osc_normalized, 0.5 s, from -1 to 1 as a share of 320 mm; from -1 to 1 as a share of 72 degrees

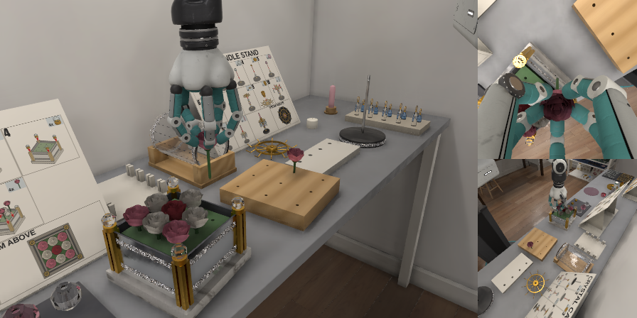R 535 228 211, 0 -1 -100, -95 30 0, 30, tips 0 -23 144, 22 -7 145, 13 19 145, -14 19 145, -22 -7 145. Base. Camera 242 738 431, 38 -83 -41, -91 -40 -3

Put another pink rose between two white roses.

[0.122, 0.150, -0.032, 0.000, 0.000, 0.000, 0.80, 0.000, 0.000, 0.000, 0.000, 0.000, 0.000, 0.000, 0.000, 0.000, 0.000, 0.000, 0.000, 0.000, 0.000, 0.000, 0.000, 0.000, 0.000]
